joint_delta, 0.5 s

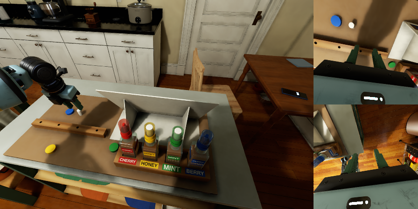R joints 128 84 -84 116 -77 110 -136, 360 -442 321, 0 0 -100, -17 -98 0, 49. L joints 104 54 -86 86 82 -78 22, 581 355 151, 18 -4 -98, -19 -98 1, 40. Torso joints 456. Base. Head -1 45. Camera 165 -1 574, 71 -1 -71, -2 -100 0

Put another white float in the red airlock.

R500501500500500500500500 L440403515222511600315500
